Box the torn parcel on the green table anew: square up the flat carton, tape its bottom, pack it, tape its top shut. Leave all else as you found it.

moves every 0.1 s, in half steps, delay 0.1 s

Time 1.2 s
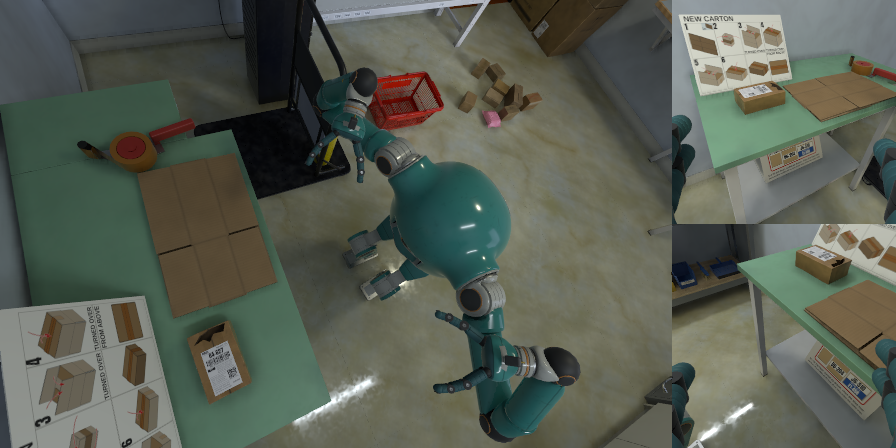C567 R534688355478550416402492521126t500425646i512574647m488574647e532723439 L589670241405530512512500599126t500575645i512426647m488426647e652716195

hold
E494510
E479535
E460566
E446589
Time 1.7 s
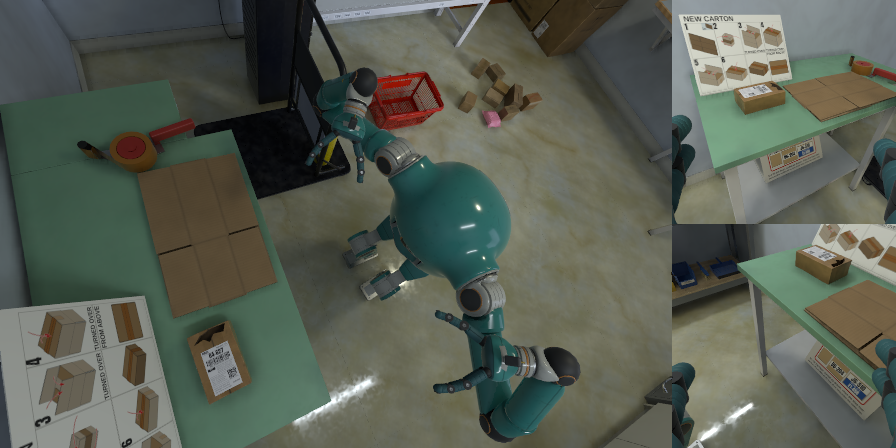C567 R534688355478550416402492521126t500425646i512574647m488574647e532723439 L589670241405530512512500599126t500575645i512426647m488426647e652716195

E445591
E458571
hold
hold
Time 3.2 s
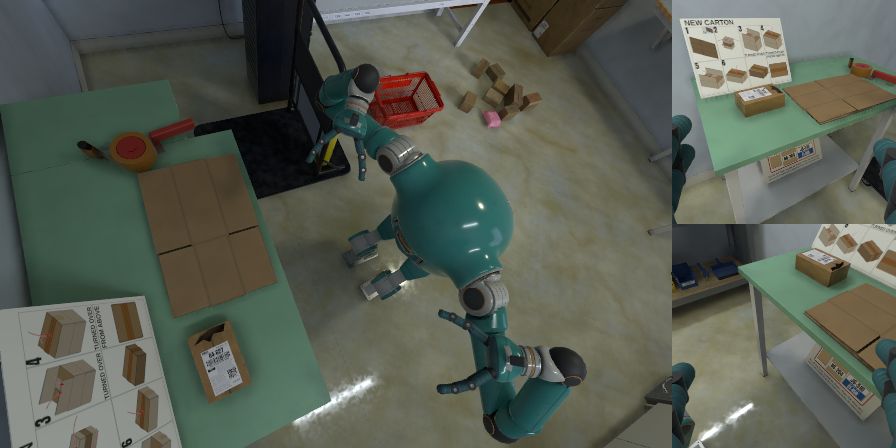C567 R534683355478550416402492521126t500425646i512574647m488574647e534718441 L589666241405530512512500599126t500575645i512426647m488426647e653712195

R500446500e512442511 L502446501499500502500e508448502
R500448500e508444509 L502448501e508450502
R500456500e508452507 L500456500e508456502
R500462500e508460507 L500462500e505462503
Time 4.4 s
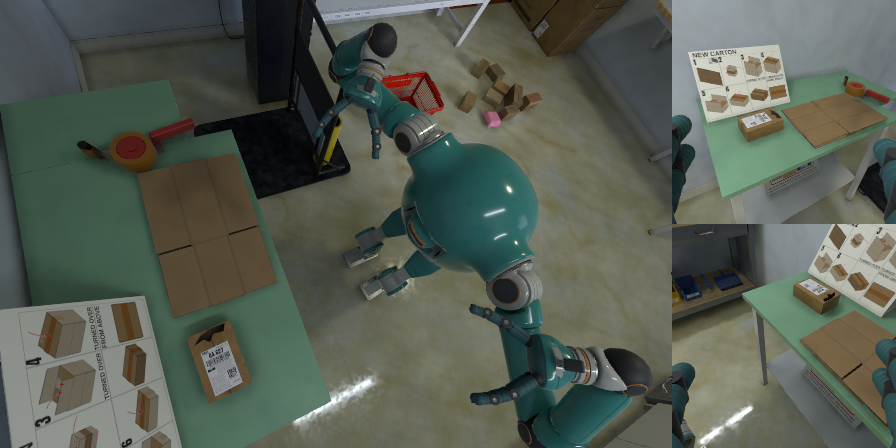C567 R534654355478550416402491520126t500425646i512574647m488574647e540685446 L590636242405529512512501599126t500575645i512426647m488426647e657682197

R502452501e512450507 L502452501499500502500e506456506
R502456501e512452507 L503454499e508458507
R500458500e512456507 L502458501e508462507
R500458500e514454508 L502458501e509460508
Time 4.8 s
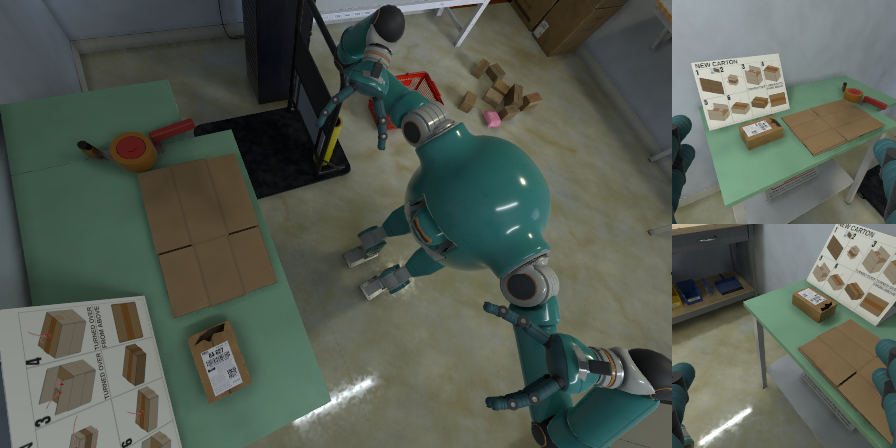C567 R535645355478549416403491520126t500425646i512574647m488574647e542677447 L590627242405528511512501599126t500575645i512426647m488426647e658675198

R501458503e516454509 L500458500e509460508
R501462503e517456510 L500462500e508464509
R500464500e519456511 L500464500e512466511
R498466499e519456511 L498466499e515468513
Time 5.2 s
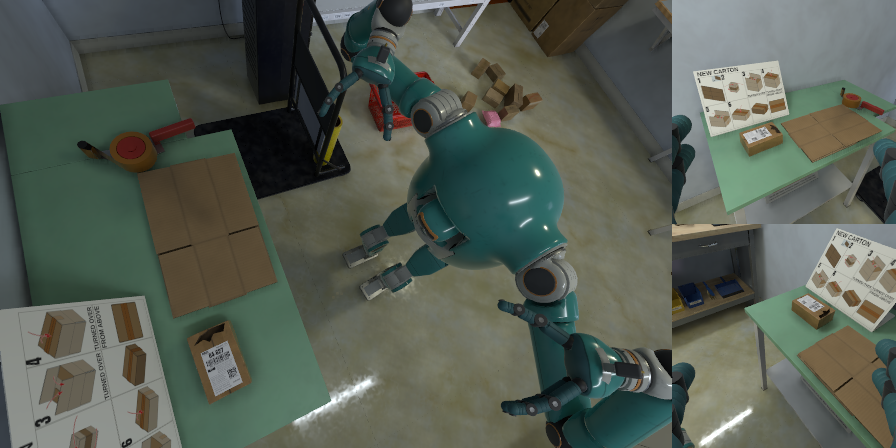C567 R535635355478549416403491520126t500425646i512574647m488574647e546665449 L590617242405528512513501599126t500575645i512426647m488426647e661664201

R498470499e523460513 L498472496501498498500e517474514
R497480498501502498500e525466512 L498482496e518482517
R495494497e517478510 L495494497501500498500e517492514
R497504498501500498500 L495502497
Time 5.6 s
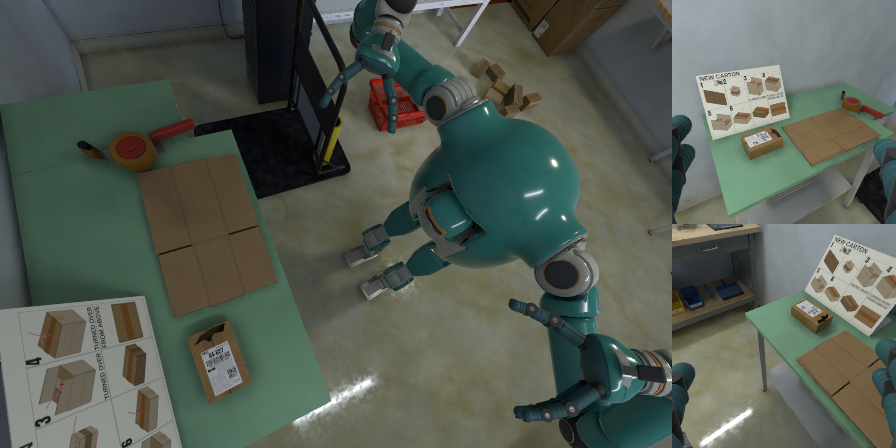C567 R534629355478550416403491521126t500425646i512574647m488574647e551658452 L590612241405529511512501599126t500575645i512426647m488426647e664660204

R498504499 L497504498501500498500
hold
hold
hold
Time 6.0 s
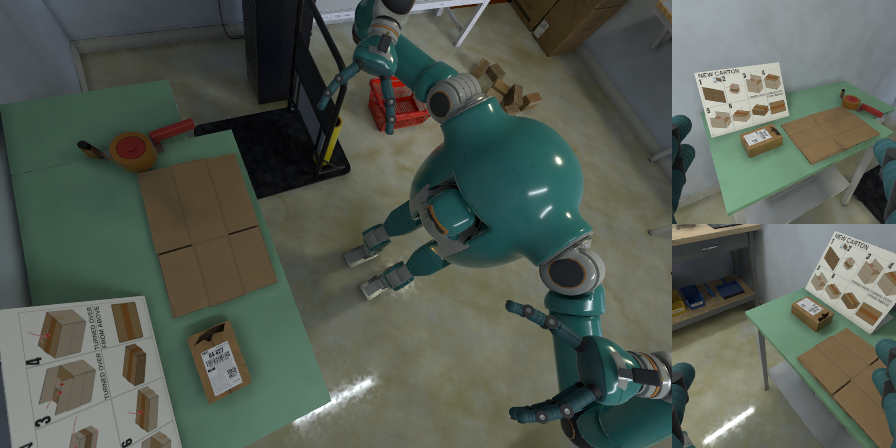C567 R534630355478550416402492520126t500425646i512574647m488574647e551658452 L589613241405530512512500599126t500575645i512426647m488426647e664661204

R499500502502500501500t500507500i500494500m500494500 L496494511511504502500t500493500i500507500m500507500
R495502501t500512500i500488500m500488500 L488488521521510503500t500488500i500512500m500512500
R490506501502498501500t500511500i500489500m500489500 L482480536536518505500t500489500i500512500m500512500
R486508501502496501500t500509499i500490499m500490499 L477470549553524505500t500491500i500509500m500509500
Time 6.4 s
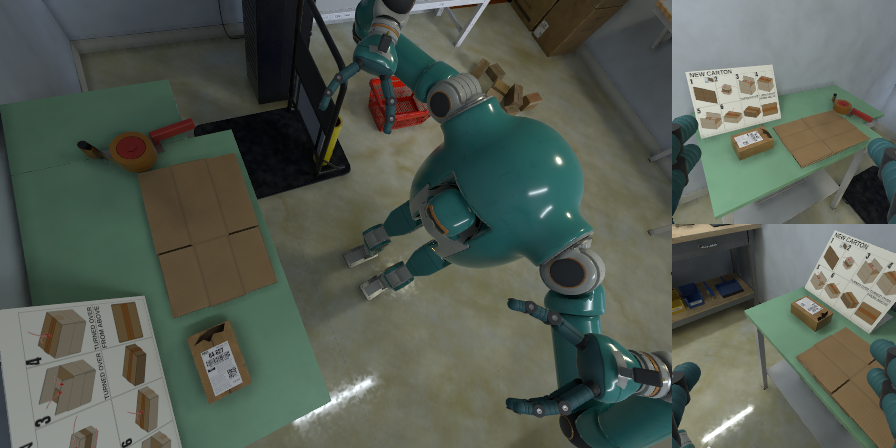C567 R533631355478551417402492520114t500434646i512565647m488565647e551658452 L587611244406527519517489598114t500566646i512435647m488435647e661662204

R485512503503494502500t500507500i500489500m500489500 L475462555563528504500t500496502i500504501m500504501
R485514503503494502500t500506500i500489500m500489500 L479456557569530500500t500503500i500502500m500502500
R483514502504496500500t500506500i500488500m500488500 L482452555571532497500t500501499
R483514502504496500500t500506500i500489500m500489500 L485452549570534494500t500498498i500501499m500501499
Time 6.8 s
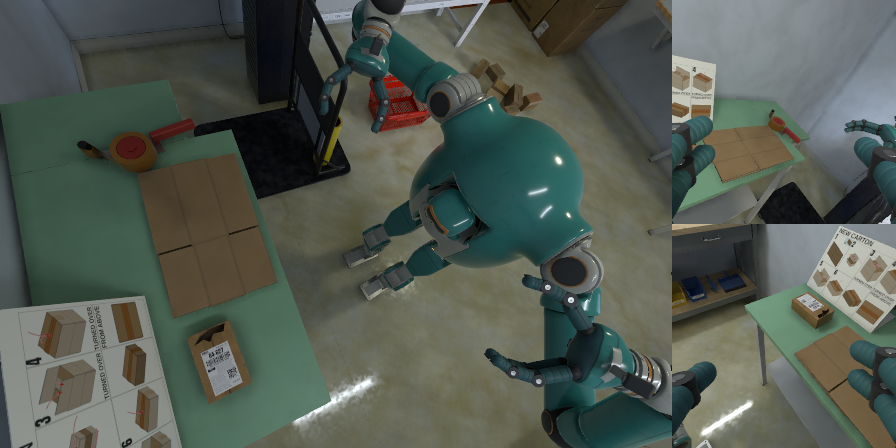C567 R530634355481553417402490516092t500443646i512552647m488552647e551660451 L583603257413511547535447577105t500563647i512441647m488441647e651665205

R485514503503494502500t500507500i500489500m500489500 L489450542569536492500t500497500i500501500m500501500
R485516503502494501500t500508500i500495500m500495500 L491448539569538489500t500485501i500511501m500511501
R485516503503496502500t500509500i500495500m500495500 L492444534568538486500t500499500i500501500m500501500e438518520
R485516503503496502500t500509500 L493444528566540482500t500493500i500505500m500505500
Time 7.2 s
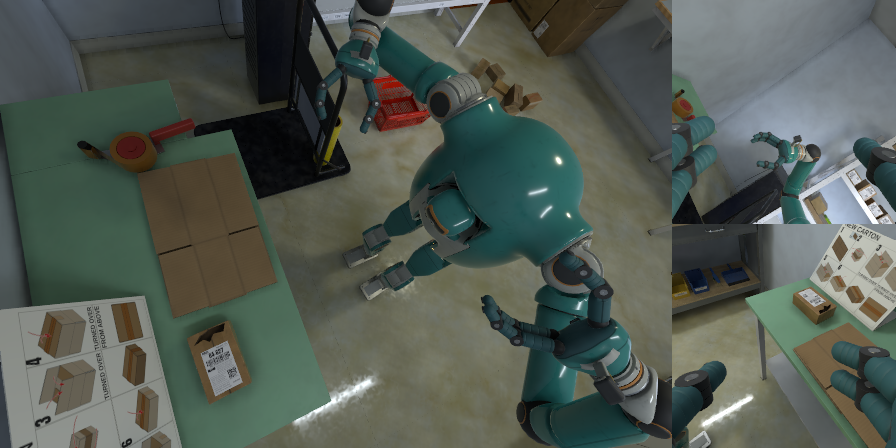C567 R526637356485555418401490512073t500451646i512541647m488541647e551661451 L581591267428487568543415529091t500554646i512447647m488447647e639669208

R485516503503494502500t500498500i500499500m500499500 L494446522565542480500t500506499i500495499m500495499
R485518503503494502500t500506499i500492499m500492499 L493448517564542477500
R486518501503494502500t500503500i500498500m500498500 L490448510563544474500
R486520501502494501500 L488448505562546473500
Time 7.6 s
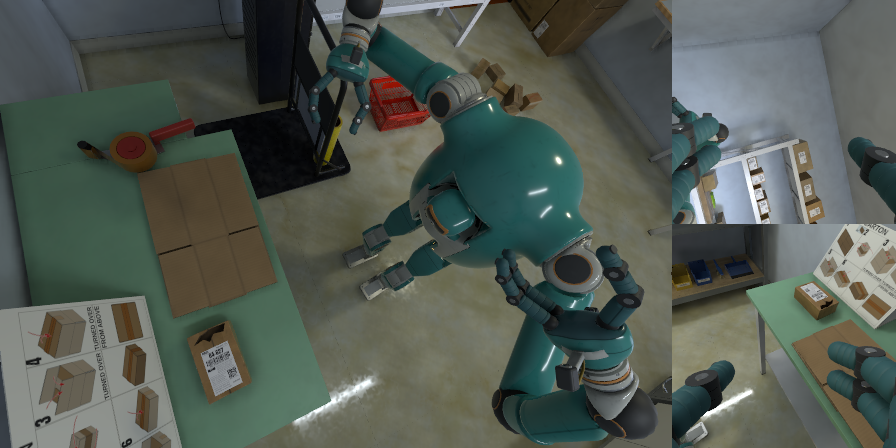C567 R523641356487557419401488507063t500457646i512537646m488537646e551663450 L580579271447462576528408474097t500558646i512444647m488444647e628672213

R486520501502494501500t500502500i500502500m500502500 L484452500560546472500
R487520502504494500500t500502500 L481454496558546471500i500499500m500499500
R487520502504494500500 L475458490556548470500
R487520502503494502500 L470462487555550469500
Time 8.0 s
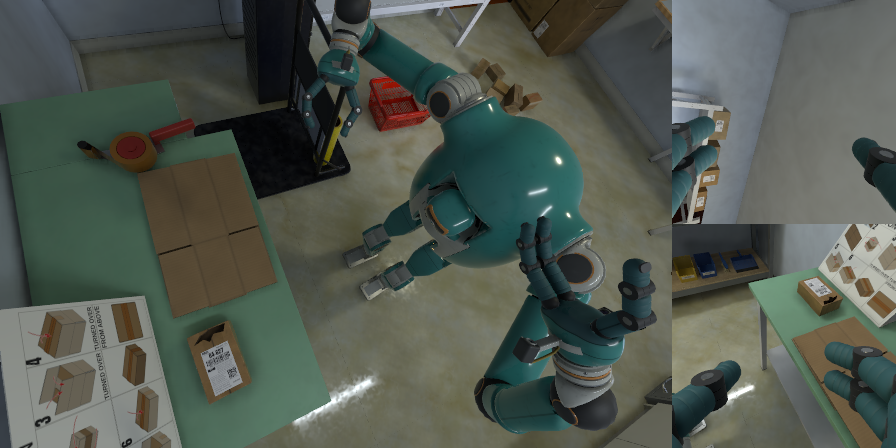C567 R520645356491559419401488502060t500460646i512537647m488537647e551664450 L576568271461440570492427433100t500559646i512442647m488442647e620673218

R487520502503494502500 L464468486556552467500
R487522502503494502500 L458472485556550467500
R488522500502494501500 L453478482554550466500
R488522500502494501500 L446484481553550468500
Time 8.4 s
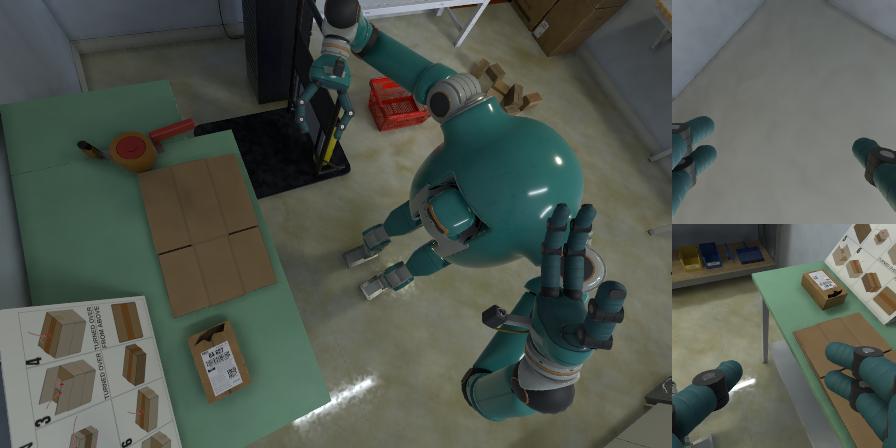C567 R518650357494560420401486497060t500461646i512538646m488538646e551666449 L568561268468423555449465421100t500559646i512442647m488442647e614674222

R490524501504492500500 L439490478553548468500
R490524501504492500500 L433498480552548465500
R491524499502492501500 L428506481552546465500
R491524499502494501500 L422516483552544465500
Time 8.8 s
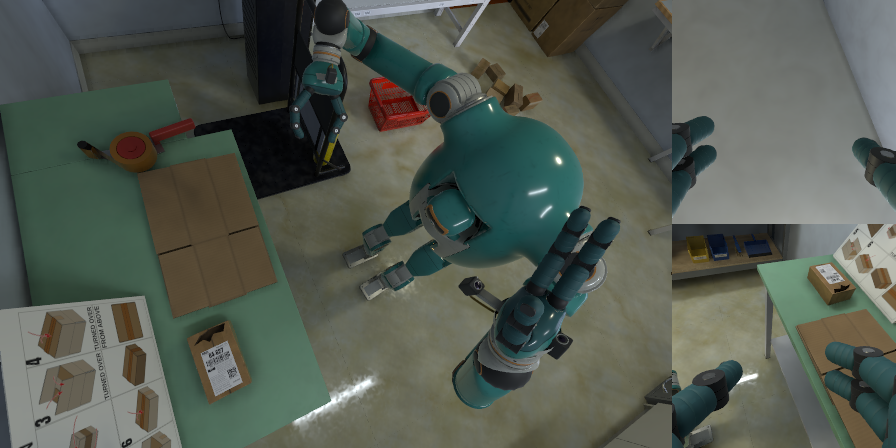C567 R515655357499562422401486491060t500461646i512538646m488538646e550668448 L554559263463414535420510441100t500559646i512442647m488442647e609674225

R491524499503494502500 L414526485553544464500
R491524499503492502500 L411534490553542464500
R493524500503492499500 L410544499549540463500e480500519
R493524500503492499500 L411552511546540464500e484500516
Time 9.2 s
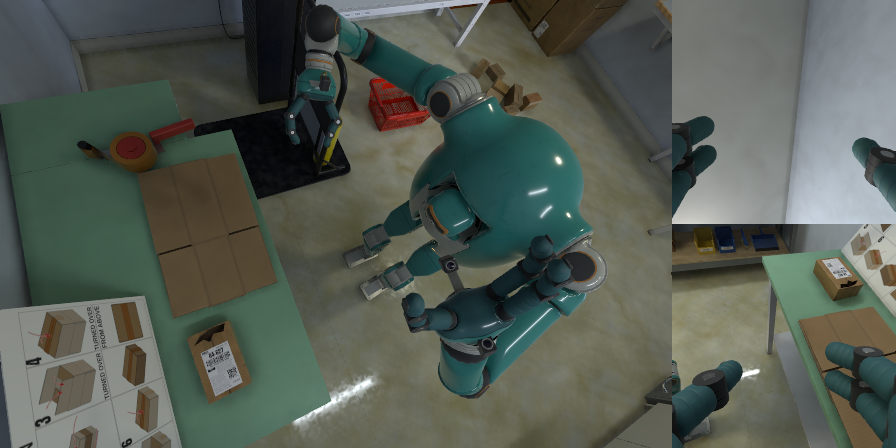C567 R514661357502564423402486485060t500461646i512538646m488538646e550670447 L535565260448416515415549481100t500559646i512442647m488442647e604675230

R494526499502492501500 L412560516547538462500e482502520
R496526500502492501500 L411568523545536461500e481506526
R496528500502492501500 L414576529544534460500
R494526499502492501500 L417580533545532459500
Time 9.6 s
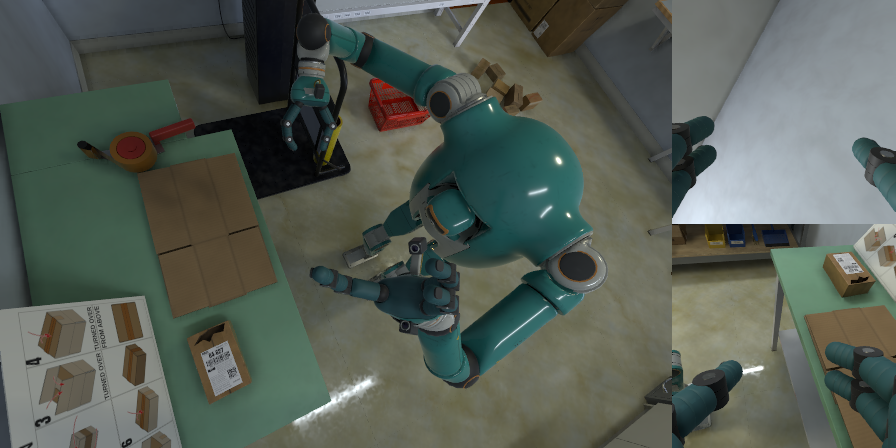C567 R513666357507565424403486479060t500461646i512538646m488538646e550672446 L516579264429430507433570523100t500559646i512442647m488442647e600676236

R496526500503490499500 L421588537546528457500
R496526500504490500500 L425594542543524458500
R496528500503492502500 L431602548544522456500
R498528499502492501500 L439608550542520455500e485518542
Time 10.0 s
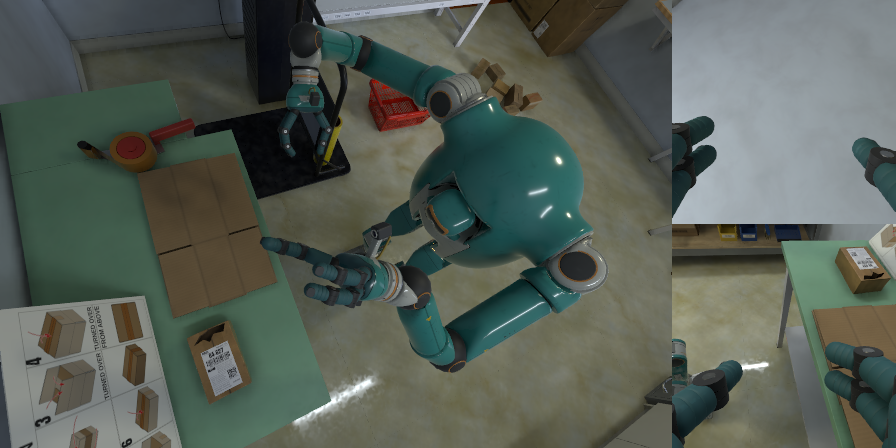C567 R512672357512566426405486472060t500461646i512538646m488538646e549673445 L499599273411454504464573558100t500559646i512442647m488442647e596680245

R499528497502490501500 L447610555542518455500e486518545
R499526497502490501500 L454614556540514454500e485520549
R499526497503490499500 L463616560539510453500e487522555
R499528497501490498500 L472618560538506455500e490522557
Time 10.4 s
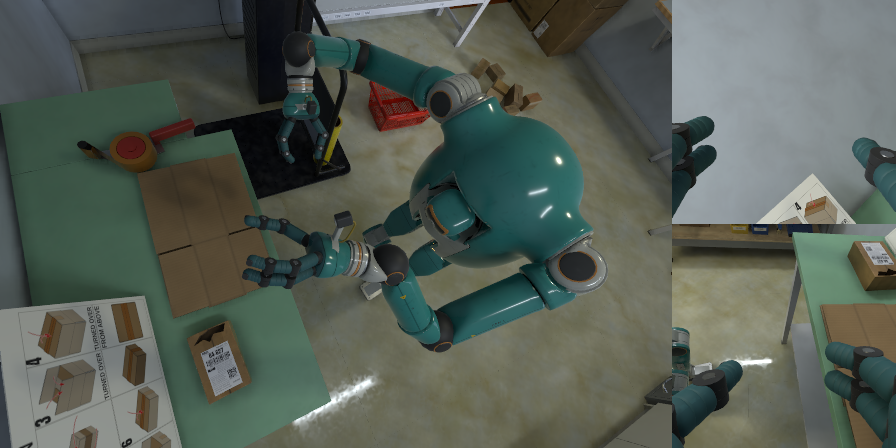C567 R511677356516567428407486466060t500461646i512538646m488538646e549675444 L489621283402481505492561579100t500559646i512442647m488442647e593683253

R501528498500490500500 L483616562536502454500
R501528498502490501500 L489616559533500454500
R501528498502490501500 L500614556530496455500
R502526497500490500500 L508614551528490456500e503518559
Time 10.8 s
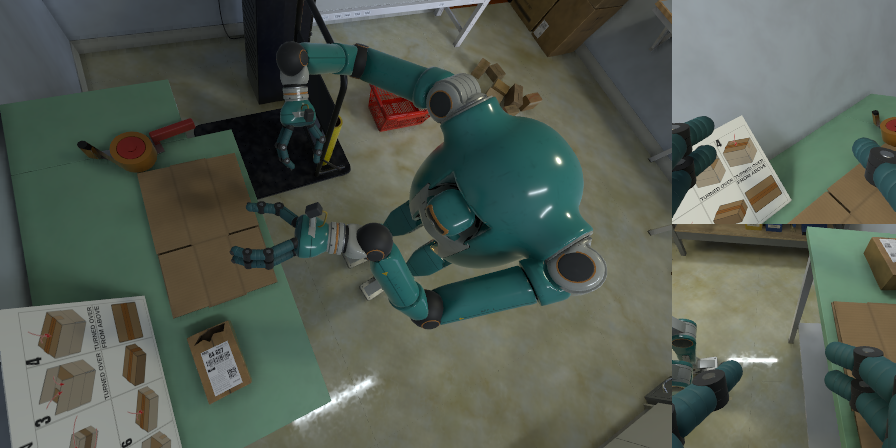C567 R512684356523568430410487458060t500461646i512538646m488538646e548677441 L485650297402517507512534593100t500559646i512442647m488442647e592690269

R505526496500490500500 L513610542525484457500e505516556
R503528495502490501500 L519606532523478460500e508518555
R502530497503488499500 L525606512520470465500e514522552
R504526498501488498500 L527600490515464470500e513518526
